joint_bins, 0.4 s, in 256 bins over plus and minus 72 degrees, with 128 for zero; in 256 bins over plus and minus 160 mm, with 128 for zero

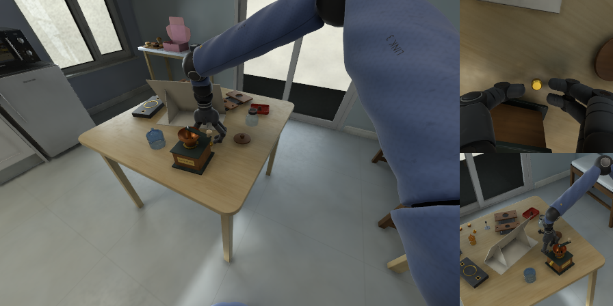R joints 116 4 -125 88 -60 27 -90, 805 77 29, -1 -3 -100, -13 -99 3, 38, tips 0 -31 158, 15 29 160, -15 29 160. Torso joints 453. Base. Camera 140 -4 554, 74 -2 -68, -3 -100 0

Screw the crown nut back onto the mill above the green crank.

126 128 127 128 129 126 128 56 128 130 127 128 127 127 128 125 127 128 128 128 128
